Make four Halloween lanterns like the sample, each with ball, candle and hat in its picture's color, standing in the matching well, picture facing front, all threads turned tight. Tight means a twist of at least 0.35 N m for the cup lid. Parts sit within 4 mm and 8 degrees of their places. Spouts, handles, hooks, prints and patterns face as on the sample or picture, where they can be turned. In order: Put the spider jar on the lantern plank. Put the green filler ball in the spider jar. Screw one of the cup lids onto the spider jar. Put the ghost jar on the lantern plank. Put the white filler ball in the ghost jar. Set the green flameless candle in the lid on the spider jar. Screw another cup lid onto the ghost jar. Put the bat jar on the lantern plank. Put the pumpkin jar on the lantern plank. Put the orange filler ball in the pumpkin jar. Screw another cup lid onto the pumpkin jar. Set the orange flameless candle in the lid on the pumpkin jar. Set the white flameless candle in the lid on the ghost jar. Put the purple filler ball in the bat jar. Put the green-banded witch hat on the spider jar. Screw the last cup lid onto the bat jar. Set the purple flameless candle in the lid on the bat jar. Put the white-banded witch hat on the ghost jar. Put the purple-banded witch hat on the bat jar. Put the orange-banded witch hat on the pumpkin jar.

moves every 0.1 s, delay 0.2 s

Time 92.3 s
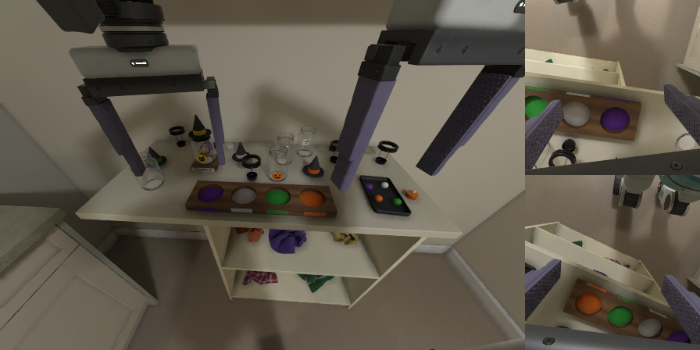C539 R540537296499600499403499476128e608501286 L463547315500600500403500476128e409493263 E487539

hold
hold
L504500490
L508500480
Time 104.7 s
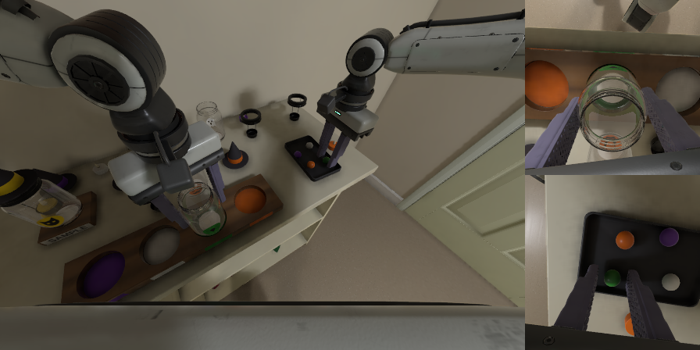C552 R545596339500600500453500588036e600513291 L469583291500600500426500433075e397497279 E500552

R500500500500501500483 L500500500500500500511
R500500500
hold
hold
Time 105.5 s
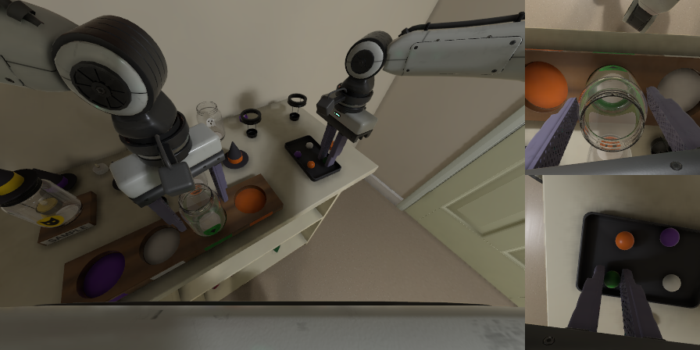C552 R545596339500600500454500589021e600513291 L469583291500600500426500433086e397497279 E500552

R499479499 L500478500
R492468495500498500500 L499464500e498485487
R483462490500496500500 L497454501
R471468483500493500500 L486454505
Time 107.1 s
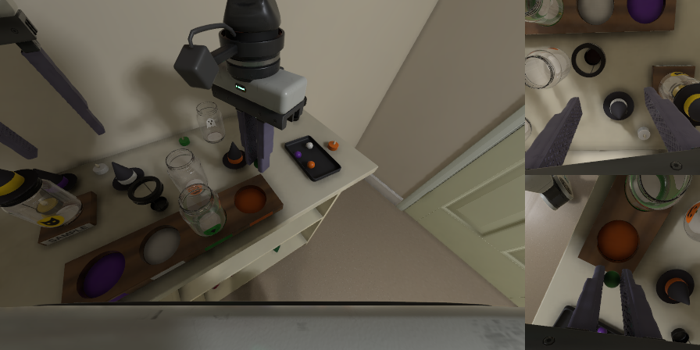C552 R492565306501600500420500560021e563493293 L415547305501600500421500439080e370509250 E500552

R459494475500491501500 L446497506500502501500e495500482
R468499480500492501500 L446505504500502501500e495503484
R477502486500494501500 L447513503501502501500e493510486
R488502493 L448519502501502502500
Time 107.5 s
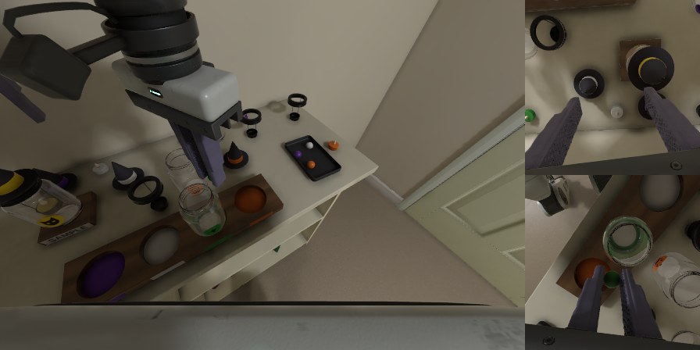C552 R475561296501600501413500549021e550491292 L394544307501600500419501442080e368510245 E500552

L449522500500502502500
L450524499500502502500
L450524499500502501500
L449523497500502501500
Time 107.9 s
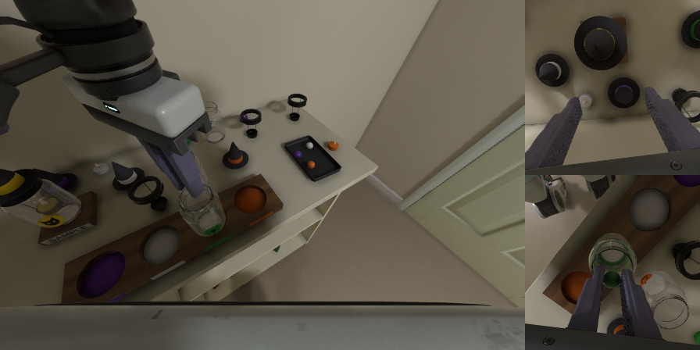C552 R469562292500600501410500544021e544492291 L368552307501600500417501445080e365519239 E500552

L449523495500502502500
R500500500 L450522495501502502500
L453521495501502502500
L462517495500502502500
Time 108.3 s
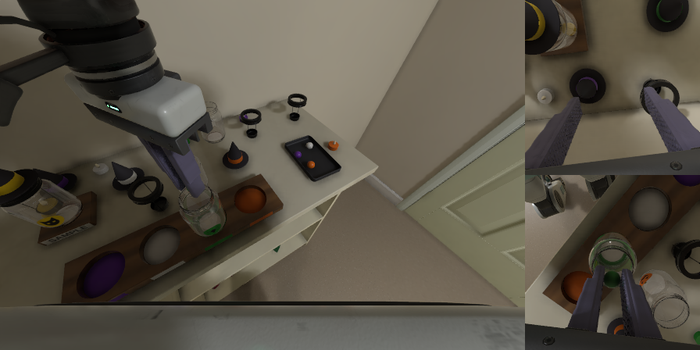C552 R469562292500600501410500544021e544492291 L349561305502600500415501447080e364523238 E500552

L473512497
L486505499
L495501500
hold
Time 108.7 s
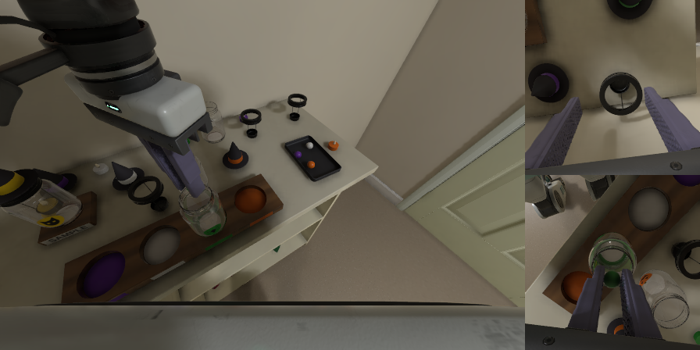C552 R469562292500600501410500544021e544492291 L332569302501600500414501450080e364524238 E500552

hold
R499506499495500501500 L499508502
R498515497492500503500 L497516503
R498527498495500503500 L496522503
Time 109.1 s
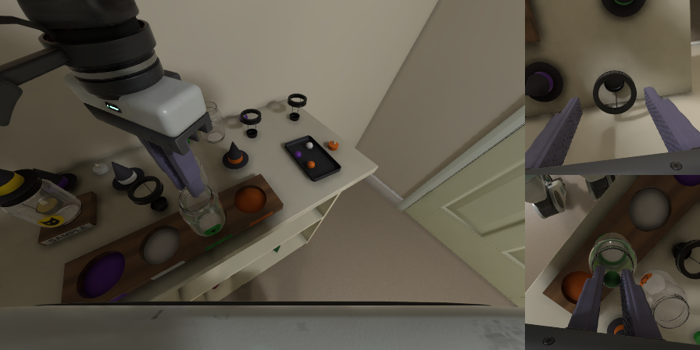C552 R469563291499600498410500544021e544493292 L331570303500600500414500450080e363524239 E500552

R499534499498500501500 L497523501
R500530499e499510505 L499520500
R500520500500500500504 L500513500500500500460
R500510500 L500506500500500500460
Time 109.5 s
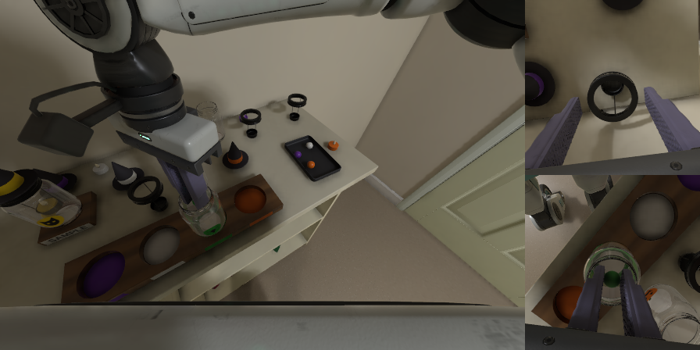C552 R468576291497600492410501544021e545500296 L330580304500600500414500450080e363527238 E500552

R500503500 L500502500501500500460
L500500500
L500499500500500500460
L500500500500500500490
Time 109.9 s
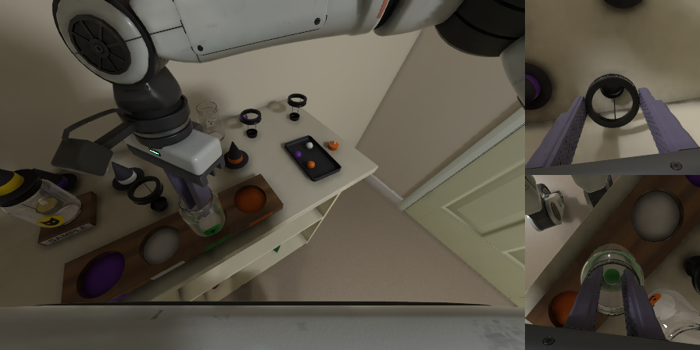C552 R468578291497600493410501544025e545501296 L330581304500600501414500450066e363528237 E500552

R500499500 L500499500500500500490
R500494500 L500490500500500500490
R500488500 L501479501
R501482500 L507467503500499500500
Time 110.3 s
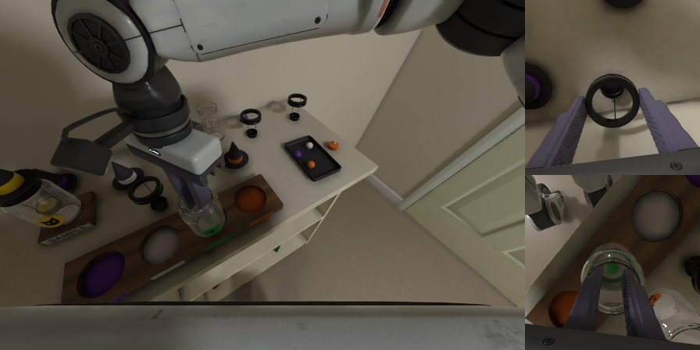C552 R468577291497600493410501544025e545500296 L330580303500600500414500450066e363527237 E500552

R500476500 L516460506499498500500
R501468501496502502500 L529465511499496500500
R503464502492503505540 L541474514500495500500e503487506
R506476503486506508540 L546480515500494500500
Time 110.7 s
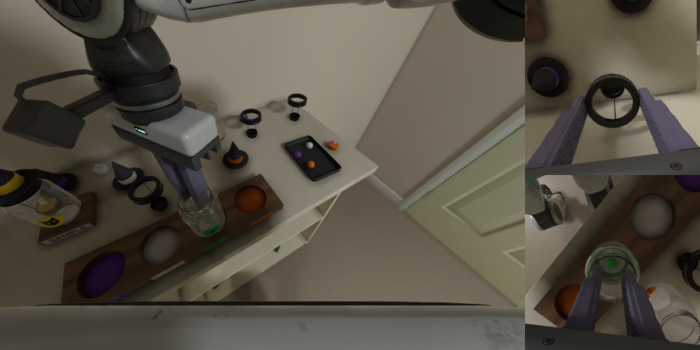C552 R468566291496599491411501545025e546497295 L337565307500600500415500447066e364522241 E500552

R508491504480508511540 L548482515500493499500
R508500506478509514540e537531516 L550488515500493499500
R508502506478509515540e538534513 L551492514500493499500
R508502505479509515540e537537510 L551493512500493499500
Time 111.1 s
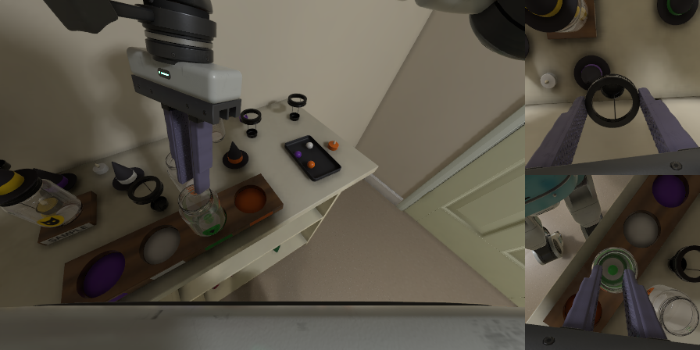C552 R471560293478591466416500555048e560506300 L358557313499600500421499438066e366517244 E500552

R507501506480509516532 L551494510500492499500
R507501508480509517500 L552494508500492499500
R507502508481509517500 L553494506500492499500e508487511
R508508509482509517500e530554495 L553494503500492499500e509485511
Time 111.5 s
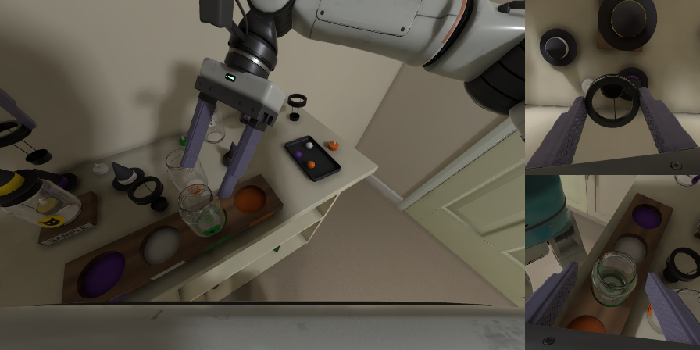C552 R475561296451568445425500566097e576523303 L381554318499600500429499429066e368513249 E500552

R507517508483508517500e524564491 L552494499500492499500e509486511
R504530505488505512500e514558489 L552494497500492499500e510487511
R499540501494503506500 L552494494500492499500e511486511
R489539491498501503500 L551494491500492499500e512485510
